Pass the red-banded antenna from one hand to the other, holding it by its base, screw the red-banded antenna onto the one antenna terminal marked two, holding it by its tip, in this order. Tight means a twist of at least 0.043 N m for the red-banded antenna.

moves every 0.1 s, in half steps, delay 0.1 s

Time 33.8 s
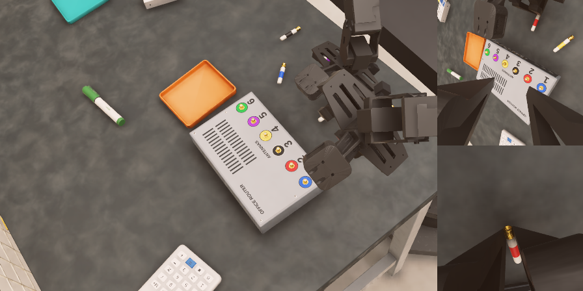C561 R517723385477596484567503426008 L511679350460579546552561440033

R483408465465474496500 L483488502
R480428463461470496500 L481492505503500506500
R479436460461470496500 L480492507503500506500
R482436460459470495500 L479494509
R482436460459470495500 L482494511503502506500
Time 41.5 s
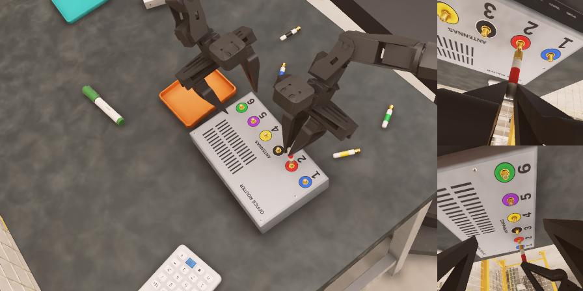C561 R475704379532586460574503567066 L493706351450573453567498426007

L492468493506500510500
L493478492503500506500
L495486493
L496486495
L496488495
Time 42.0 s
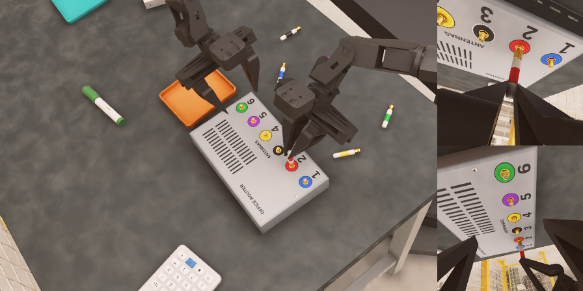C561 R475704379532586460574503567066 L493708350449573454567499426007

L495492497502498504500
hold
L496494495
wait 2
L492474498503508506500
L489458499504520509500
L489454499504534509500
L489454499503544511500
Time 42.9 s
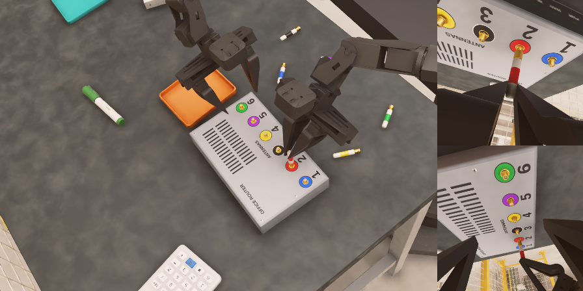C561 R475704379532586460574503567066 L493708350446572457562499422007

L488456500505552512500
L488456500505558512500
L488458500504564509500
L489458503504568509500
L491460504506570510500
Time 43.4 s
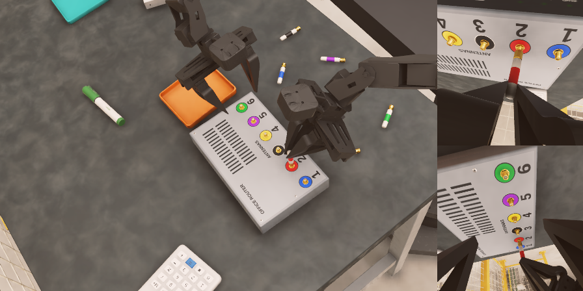C561 R475704379532586461574503567066 L493708351434572481528500404007

L491460504506568510500
L493460505506562510500
L493462505507556508500
L491472504508554507500
L491484504510554503500
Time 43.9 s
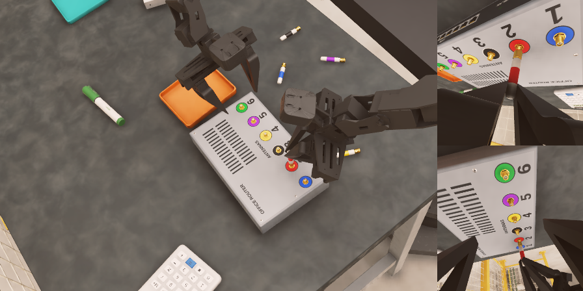C561 R475704379532586461574503567066 L493708352432572513479499402007

L491486504510558503500
L493486505510560503500
L493484505510564503500
L494484503510566503500
L495484504507564504500
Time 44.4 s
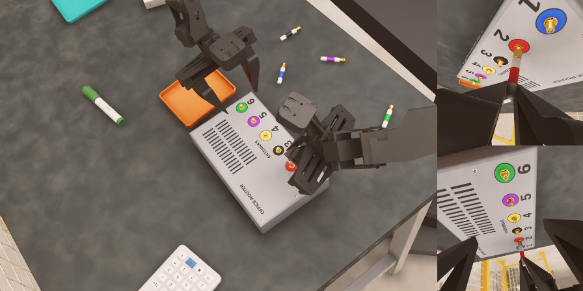C561 R475704379532586461574503567066 L493707353445572543439501421007

L496484502505560503500
L495486501505554503500
L496486500502548504500
L497486498502542504500
L498488496500536504500
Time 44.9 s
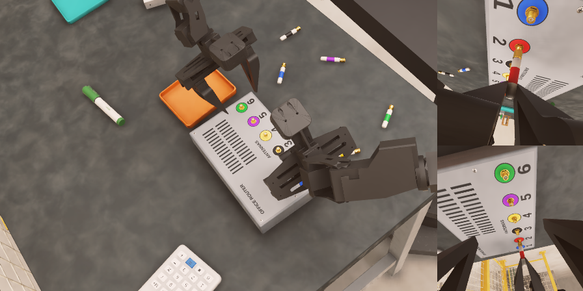C561 R475704379532586461574503567066 L493707354467570563412502452007

L498488496501530503500
L496488495501522503500
L496488495
hold
L494486494500500504500
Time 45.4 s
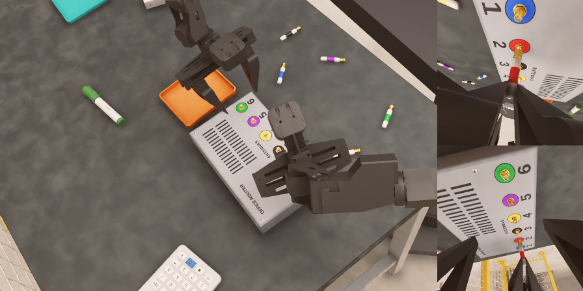C561 R475704379532586461574503567066 L494707354480570569405503469007

hold
hold
L495466497500500509518
L493448500498500512500
L492444502499490513500
L491436504500474512500
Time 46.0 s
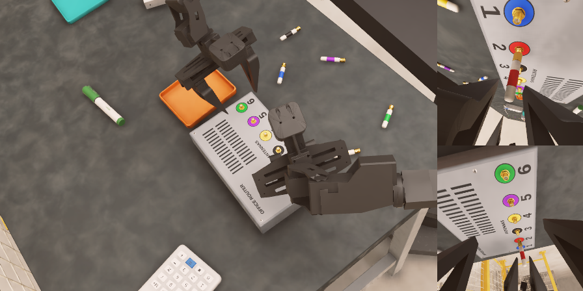C561 R475704379532586461574503567066 L494708354479570568405502469025

L491436504503452511500
L491444504502432508500
L491448504502408508500
L490452501500394509500
L493452500499396511500
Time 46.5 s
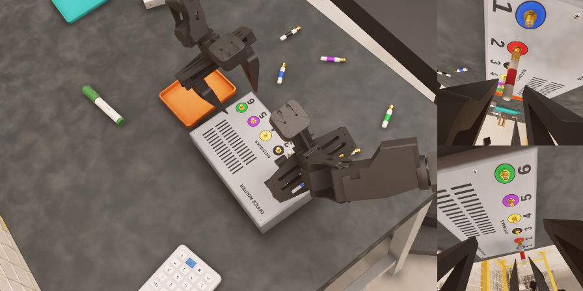C561 R475704379532586461575503567066 L493707353454571553427504432025

L495452501498408512500
L494452499496420511500
L491458495493428512500
L490466494490432510500
L490470494488430509500
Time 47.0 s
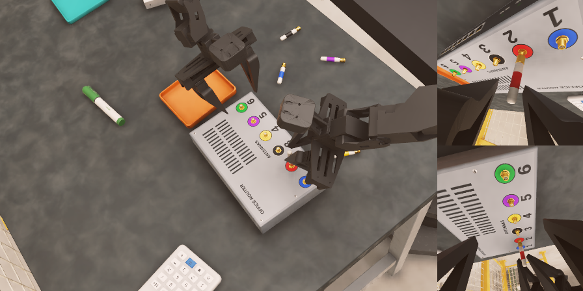C561 R475704379532586461575503567066 L493709352433573513486506401025

L490472494487416506500
L492478493488402505500
L495476493489400503500
L498474496491410504500
L500474496494430503500
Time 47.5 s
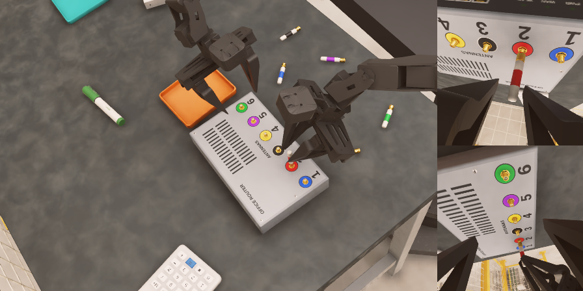C561 R475704379532586461575503567066 L493708351440573468548501412025

L500476496498450503500
L499476497501470503500
hold
L497478501
hold
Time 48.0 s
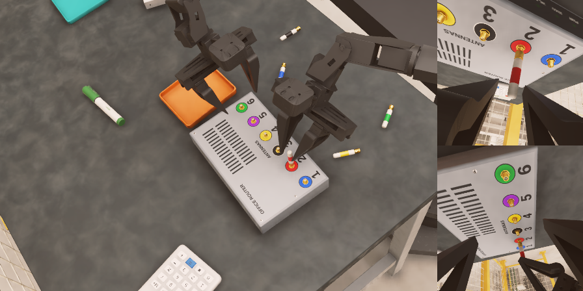C561 R475704379532586461575503567066 L493708351452572450571498430025

hold
L495462501502500508475
L495448501501502510500
L494444499501512510500
L492444498501524510500
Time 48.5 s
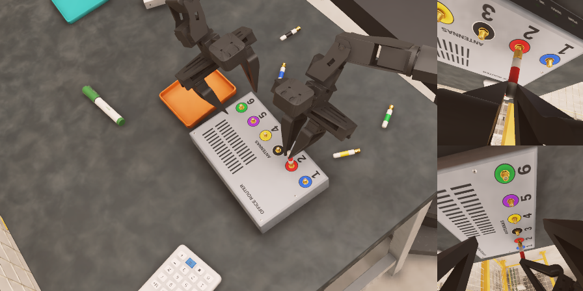C561 R475704379532586461575503567066 L493708350452572450570498429007

L489446499502542508500
L491448500501560510500
L490448501503578511500
L490450501503592511500
L491450504504598509500
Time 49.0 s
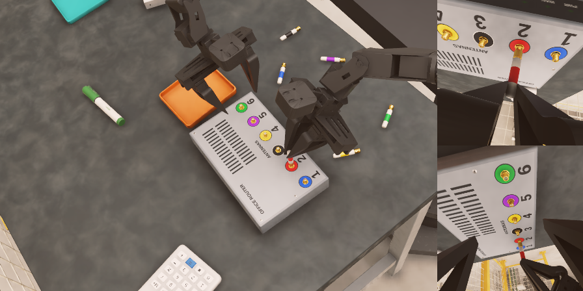C561 R475704379532586461575503567066 L493708351436572475535498406007

L493452505504598509500
L493458505506590510500
L493470505507580508500
L493478505508576507500
L493478505509580505500
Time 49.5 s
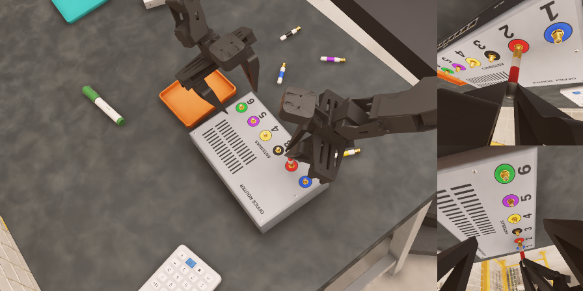C561 R475704379532586461575503567066 L493707352434573519470497405007

L493476505510586506500
L494476503511592504500
L496474502511594504500
L497476501509588505500
L496476500505578507500
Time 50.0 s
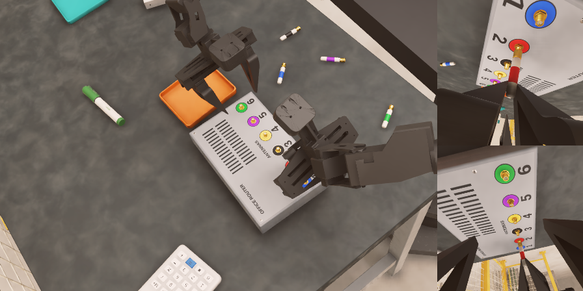C561 R475704379532586461575503567066 L493707354459571558419501442007

L497478498503560506500
L498478496501542505500
L496480495499524506500
hold
hold
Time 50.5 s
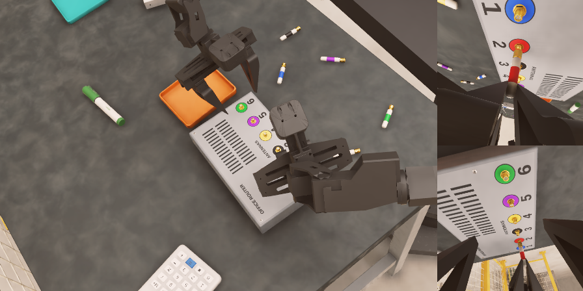C561 R475704379532586461575503567066 L494706354478570568405501469007

L495468501501500505500
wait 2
L495468501
hold
L495470501501500505518
L494476499
L492472498501494505500
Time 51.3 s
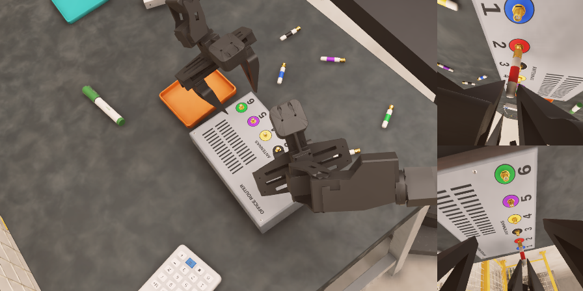C561 R475704379532586461575503567066 L494706354478570568405500469025

L494460499502484508500
L493450500502464508500
L489432503503442511500
L487428506503420511500
L490442506501400510500
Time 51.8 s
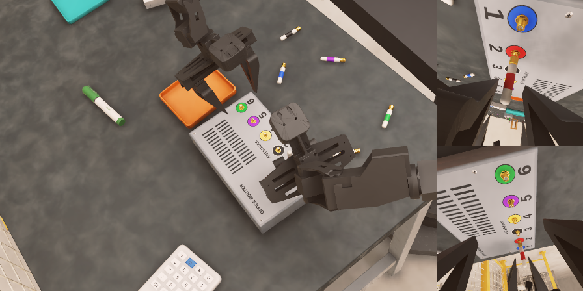C561 R475704379532586461575503567066 L493707353461571559417502444025

L494454503500394509500
L494454499499402511500
L494450499496414511500
L491454495494424510500
L491460492491428511500
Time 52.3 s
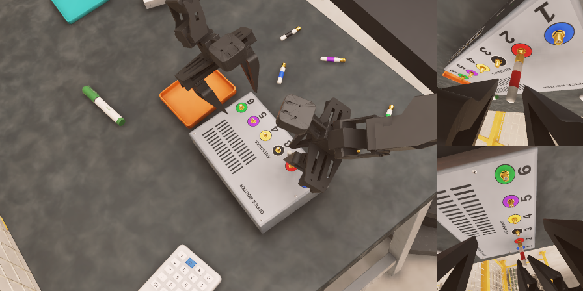C561 R475704379532586461575503567066 L493708353435573521476506403025

L490468494490432510500
L490472494488426509500
L490474494487412506500
L492480493489402503500
L496474495489404503500
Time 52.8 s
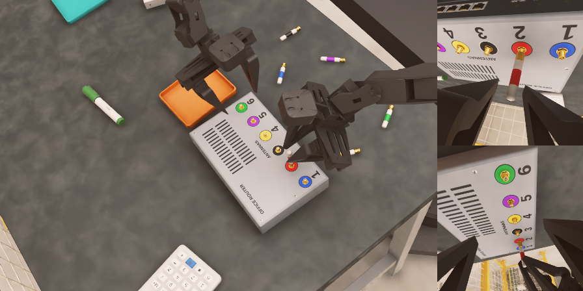C561 R475704379532586461575503567066 L492708351435573478535502406025

L499474497492418502500
L502476497496438502500
L502478497499458502500
hold
hold
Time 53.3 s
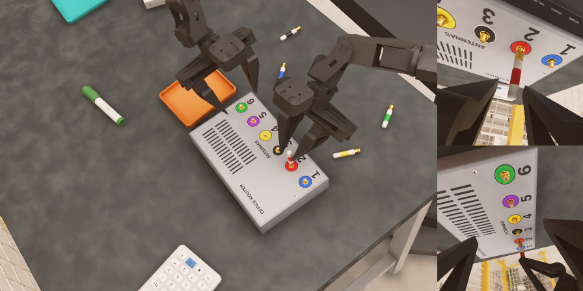C561 R475704379532586461575503567066 L493708350452572450570498429025

hold
L496478502501500505500
hold
hold
hold
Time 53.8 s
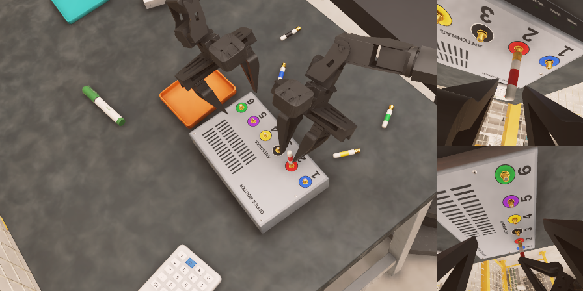C561 R475705380532586461575503567066 L493709350453572450571498430025

L494454503502500508475
L492438502503502511500
L490436501503512511500
L489436499503524511500
L489438499503542511500
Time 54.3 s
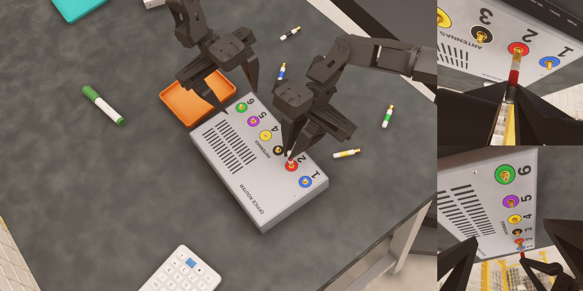C561 R475705380532586461575503567066 L493709350451573452568498427008

L489438499502558513500
L488440500504578514500
L489442503504592514500
L491442504505598512500
L492444507505596512500
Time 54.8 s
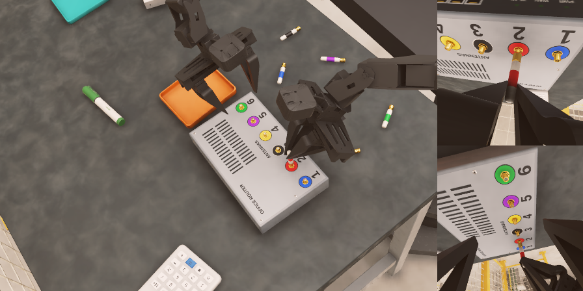C561 R475705380532586461575503567066 L493709351433573484521498402008

L492450507506588510500
L490462506508580509500
L490470506509576508500
L492470507512578507500
L493468505513584505500
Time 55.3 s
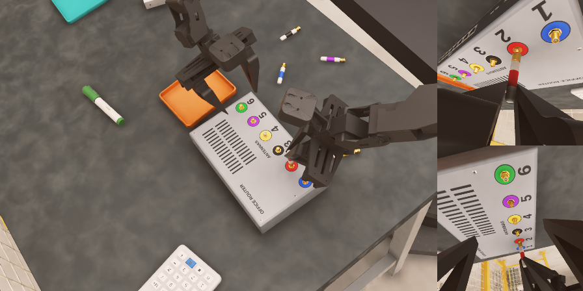C561 R475705380532586461575503567066 L493708353437573526458497409008

L493466505513592505500
L494466503511594504500
L494466503509586505500
L496468500506574506500
L497470498505558507500
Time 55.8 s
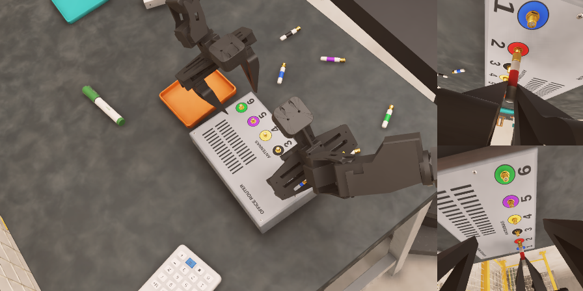C561 R475705380532586461575503567066 L493708354466571562413501451008

L497470498503542506500
L495472497503524506500
hold
hold
L493472496501500505518
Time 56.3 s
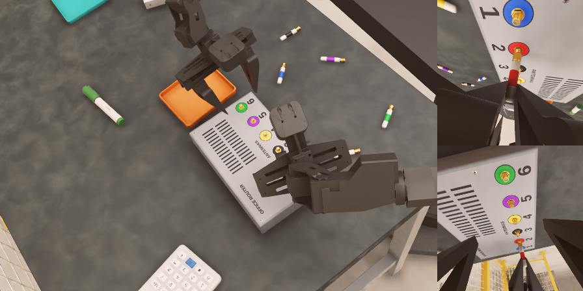C561 R475705380532586461575503567066 L494707354478570568405501469008

L492468498504496505500
L493456500503486506500
L492444502504472509500
L489432503503450511500
L488424505502430513500
